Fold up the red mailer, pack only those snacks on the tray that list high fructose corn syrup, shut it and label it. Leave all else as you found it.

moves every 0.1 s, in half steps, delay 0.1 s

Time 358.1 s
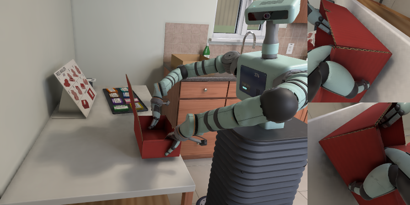C521 R499629503456590497519506402004t512532603i516548604m504549603e544576593 L518629446459589483530495405004t512470603i518455603m503453603e583547390

B517440522
B518438523
Lt506470484i498518490 B517437523
B517437522
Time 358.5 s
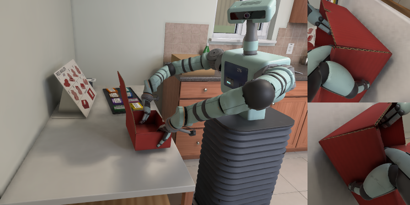C521 R486629518457590494525506403004t512532603i516548604m504549603e524576610 L508629462460589480536495407004t512470603i518455603m503453603e578547411

B517440522
B516444521
B514449518
B512456516
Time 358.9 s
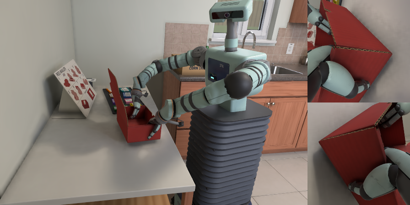C521 R472629532457590491532506405004t512532603i516548604m504549603e505576625 L498629478461589477542495409004t512470603i518455603m503453603e571547430

B509464513
B507473509
B504483506
hold
